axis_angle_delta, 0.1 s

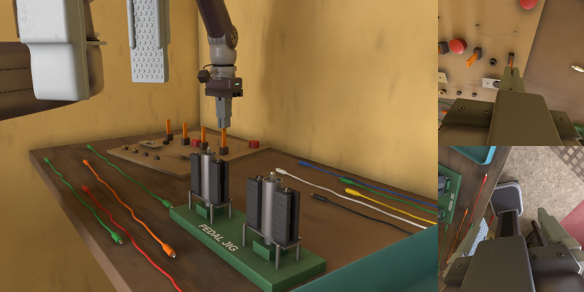R 331 -112 288, 0 0 -100, 0 -100 0, 94. L 186 653 98, 1 0 -100, 88 -47 1, 3. Base. Camera 470 -338 304, -28 93 -25, 96 29 -1

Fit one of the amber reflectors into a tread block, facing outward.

right position: 0.0 0.0 0.0; rotation: 0.95 0.31 -0.04 0.1
left position: 0.2 -0.7 2.1; rotation: -1.00 0.04 0.03 0.1; gripper: 0.0
base: 0.0 0.0 0.0
